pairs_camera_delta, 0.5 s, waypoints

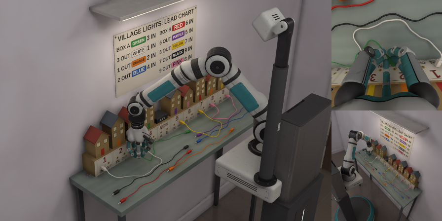R -122 194 2254, 1 85 52, -97 -12 22, 18, tips 0 -16 147, 15 -5 146, 11 13 147, -11 13 147, -15 -5 146. Base. Camera 2229, 1 -86 -50

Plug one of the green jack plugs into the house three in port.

position x=+18 y=+3 z=+40 rotation rx=-0.9 ry=+21.4 rz=+15.1 grip=-15 thumb thumb_x=+0 thumb_y=-1 thumb_z=+0 index index_x=+0 index_y=+0 index_z=+0 middle middle_x=-15 middle_y=-3 middle_z=-6 ring ring_x=+15 ring_y=-3 ring_z=-6 little little_x=-1 little_y=+0 little_z=+0
